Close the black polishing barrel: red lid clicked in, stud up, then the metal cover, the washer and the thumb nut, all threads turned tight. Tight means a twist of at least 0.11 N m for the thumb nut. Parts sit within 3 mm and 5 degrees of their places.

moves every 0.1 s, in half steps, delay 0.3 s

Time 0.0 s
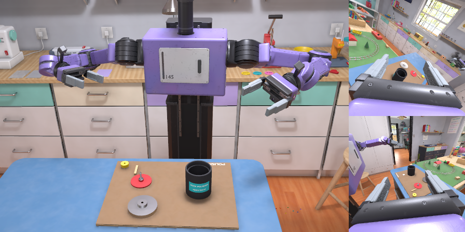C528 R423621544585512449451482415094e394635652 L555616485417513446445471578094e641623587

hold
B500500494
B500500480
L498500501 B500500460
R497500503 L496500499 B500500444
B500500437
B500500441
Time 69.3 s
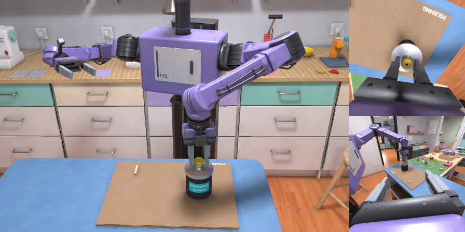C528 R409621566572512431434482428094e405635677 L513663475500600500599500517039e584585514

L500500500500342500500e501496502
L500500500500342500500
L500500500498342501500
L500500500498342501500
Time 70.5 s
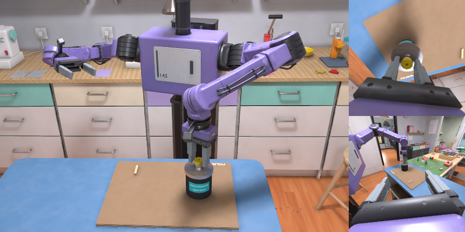C528 R409621566572512431434482428094e405635677 L514663475500600500408500539039e584585514

L500500500500342500500
L500500500500342500500
L500500500500342500500
L500500500500344500500
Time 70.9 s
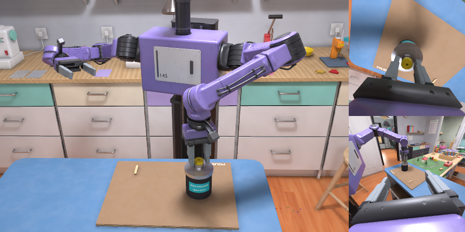C528 R409621566572512431434482428094e405635677 L514663475500600500405500469039e584586514

L500500500500344500500
L500500500500344500500
L501500502500342500500
L501500502500350500500
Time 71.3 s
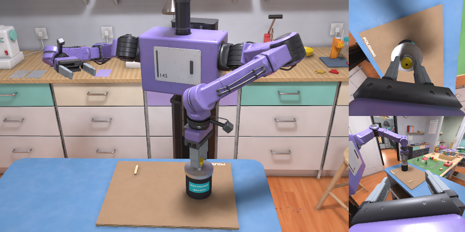C528 R409621566572512431434482428094e405635677 L513663475500600500458500409039e585586514

L501500502500388500500
L500500500500432500500
hold
hold
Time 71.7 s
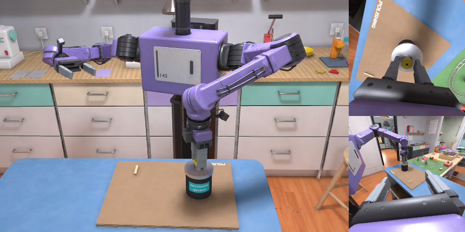C528 R409621566572512431434482428094e405635677 L514663475500600500543500410039e585587514

hold
hold
L500500500500500500460
hold
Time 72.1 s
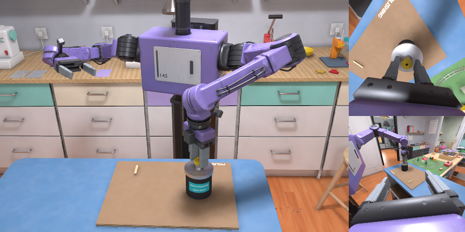C528 R409621566572512431434482428094e405635677 L513663475500600500555500416039e585587514

hold
hold
L502500499500508500500
L502500499500546500500
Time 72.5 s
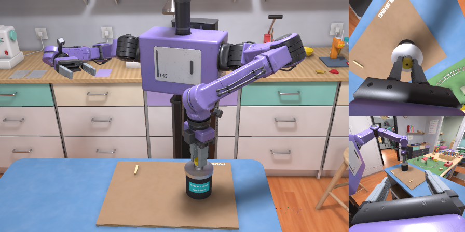C528 R409621566572512431434482428094e405635677 L513663475500600500555500416027e585587514

L502502499500592500500
L500502500500630500500
L500504500500648500500
L500506500500654500500
L500506500500656500500
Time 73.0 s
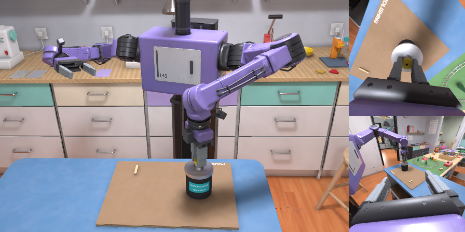C528 R409621566572512431434482428094e405635677 L513663475500600500532500405027e585587514

L500508500500658500500
L500508500500658500500
L502510499500658500500
L502512499500658500500
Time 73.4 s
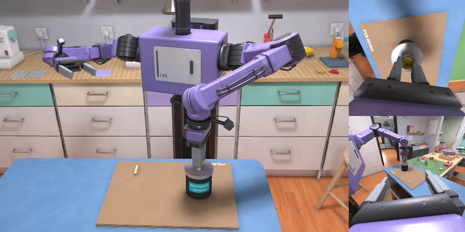C528 R409621566572512431434482428094e405635677 L513663475500600500455500411027e585586514

L502512499500658500500
L500512500500658500500
L500512500500658500500
L500512500499658498500
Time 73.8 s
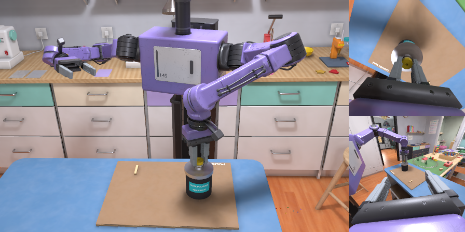C528 R409621566572512431434482428094e405635677 L513663475500600499404500473027e585586514

L500512500499658498500
L500512500500658500500
L502512499502658499500
L502512499502652499500
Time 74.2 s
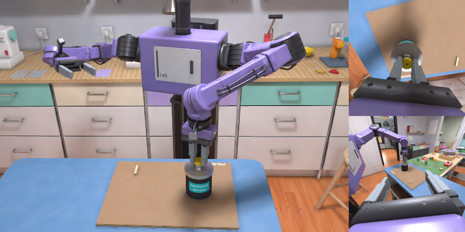C528 R409621566572512431434482428094e405635677 L513663475500600499415500552027e585586514

L502512499500614500500
hold
hold
hold
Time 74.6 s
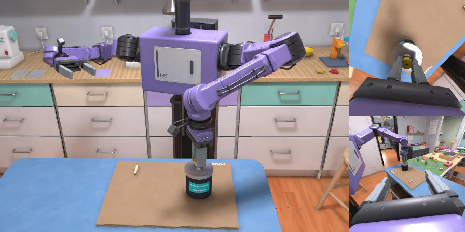C528 R409621566572512431434482428094e405635677 L513663475499600500479500598027e585586514

hold
hold
L500512500499522498500
L500514500499542498500
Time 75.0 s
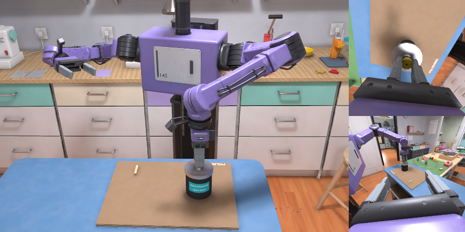C528 R409621566572512431434482428094e405635677 L513663475499600500499500600027e585586514

L500516500499562498500
L502516499500570500500
L502518499500572500500
L502520499500572500500
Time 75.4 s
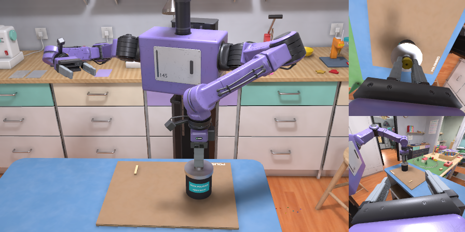C528 R409621566572512431434482428094e405635677 L513663475500600500515500599027e584586514

L502520499501572498500
L502520499501574498500
L502520499501574498500
L502520499502574499500
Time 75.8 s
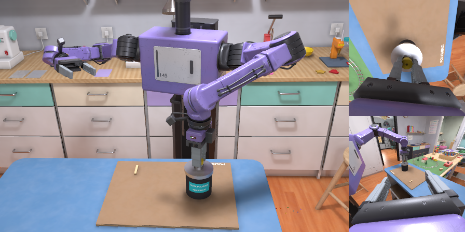C528 R409621566572512431434482428094e405635677 L513663475499600500547501588027e585586514

L502520499502574499500
L502520499502574499500
L502520499500574500500
L502520499500574500500
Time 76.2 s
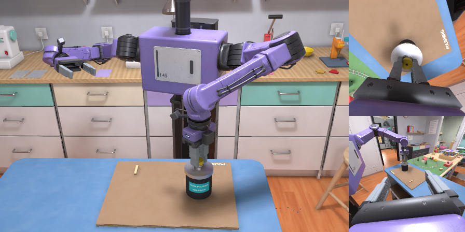C528 R409621566572512431434482428094e405635677 L513663475500600500580500560027e584585514

L502520499500574500500
L502520499501572498500
L502520499501560498500
L502520499501546498500
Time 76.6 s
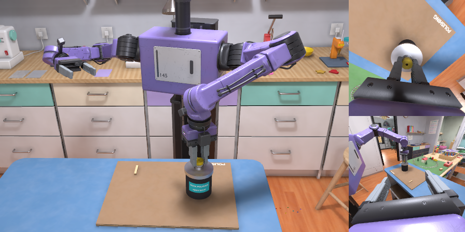C528 R409621566572512431434482428094e405635677 L513663475499600500595501531027e584585514

L501502496500494500500
L501502496
hold
hold
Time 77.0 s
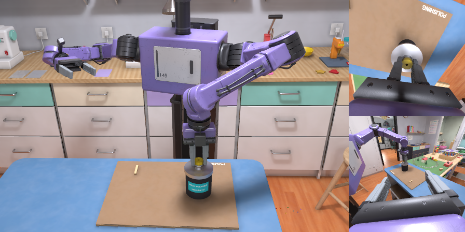C528 R409621566572512431434482428094e405635677 L513663475500600499600500502027e584585514

hold
L502502499500496500520
hold
L500500500500498500505
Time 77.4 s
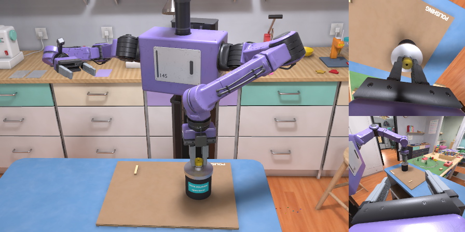C528 R409621566572512431434482428094e405635677 L513663475500600499599500511027e584585514

L500490500
L500476500500500500509
L502454506
L505432511497500503508
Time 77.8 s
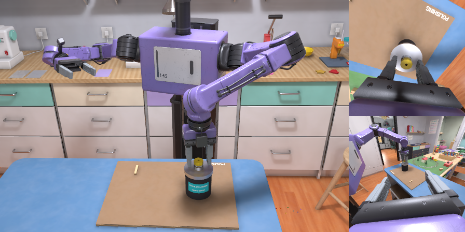C528 R409621566572512431434482427094e405635676 L513664475500600500599500512051e584585514

L511422524489500505500
L519424538476500511505
L524436547471500515500
L522452550469500515500
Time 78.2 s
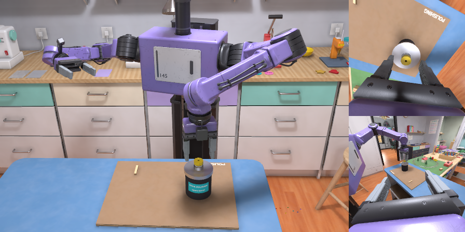C528 R409621566572512431434482427094e405635676 L514657475499600499599501512068e585583515

L518466543477500513500
L513478530484500509500
L507488519489500505500
L505494511
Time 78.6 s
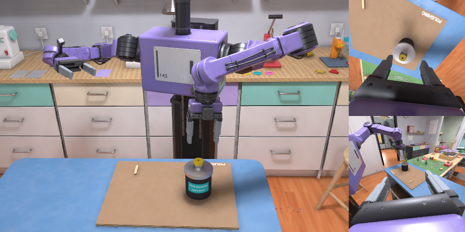C528 R409621566572512431434482427094e405635676 L517646483491598483599511511073e599581524

hold
L503498503
hold
hold
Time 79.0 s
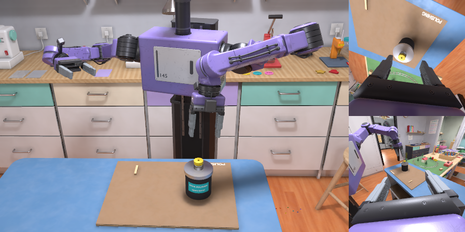C528 R409621566572512431434482427094e405635676 L518645485489597478599513511073e602581526

hold
hold
hold
hold
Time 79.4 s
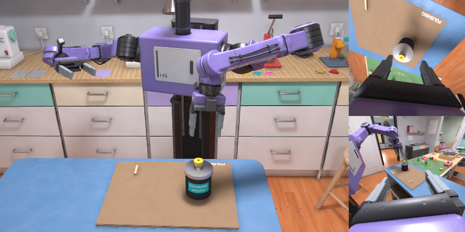C528 R409621566572512431434482428094e405635677 L519645486489597478599513511073e603581527

hold
hold
hold
hold
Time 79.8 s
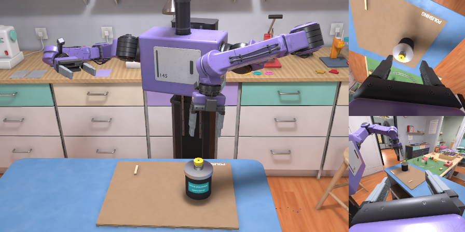C528 R409621566572512431434482428094e405635677 L519645486489597478599513511073e603581527

done
